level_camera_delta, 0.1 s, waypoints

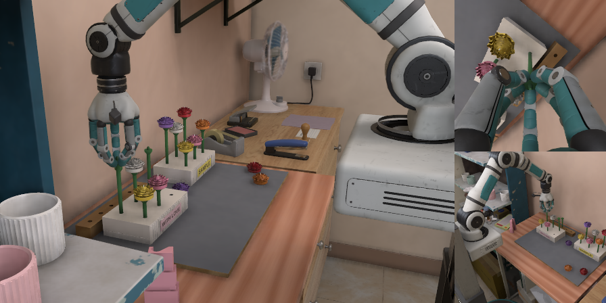R -236 333 930, 0 100 0, -78 0 63, 14, tips 0 -14 146, 14 -4 146, 9 12 146, -9 12 147, -14 -4 146. Base. Camera 521, 0 32 95, 100 -1 0

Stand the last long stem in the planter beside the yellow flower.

R500514500500500500486t500501499i498500499m499498499r502498499l502501499 B500500500
